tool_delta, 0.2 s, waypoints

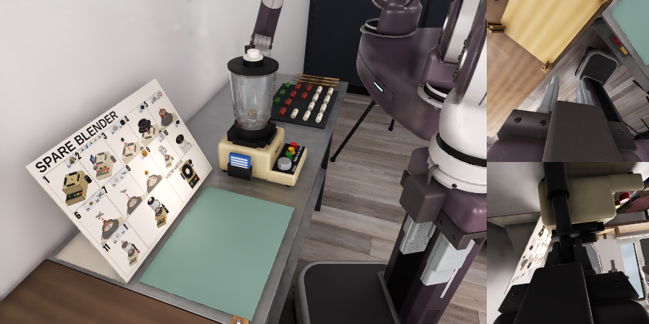R 20 480 966, -16 58 -80, 98 1 -19, 25. L 203 322 260, 0 100 1, -19 -1 98, 32. Base. Camera 632, 0 58 81, 100 1 0

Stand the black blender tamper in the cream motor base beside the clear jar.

R511500508500500501475 L500501500 B500500500
